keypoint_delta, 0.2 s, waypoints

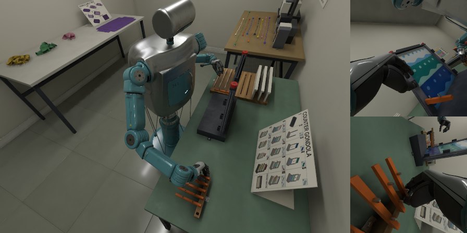R 113 830 322, 48 85 -22, 41 0 91, 9, tips 15 35 124, 24 59 125, 7 59 125. L 293 669 1020, 23 50 -83, -14 87 48, 19, tips 15 -30 124, 23 -63 125, 6 -64 125. Base. Camera 1600, -4 74 67, 100 5 0

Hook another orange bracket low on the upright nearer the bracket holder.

R500500500504500508496500492t500502500i500498500m500499500 L500500500499504502501496498t500500500m500501500
